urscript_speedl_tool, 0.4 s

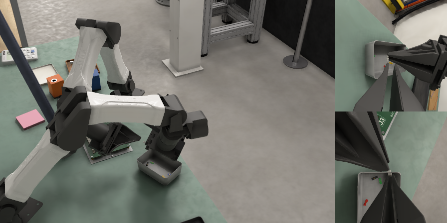R -58 834 874, -17 86 49, 42 -38 82, 5. L -93 814 879, 80 59 -9, 43 -67 -60, 9. Camera 916, 0 63 78, 100 0 0

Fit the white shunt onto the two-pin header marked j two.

speedl(in_tool([0.009, 0.006, 0.000, -0.08, 0.06, -0.12]), a=5) # right
rq_move(247) # right
speedl(in_tool([0.002, -0.018, 0.024, 0.08, 0.00, -0.06]), a=5) # left
rq_move(224) # left
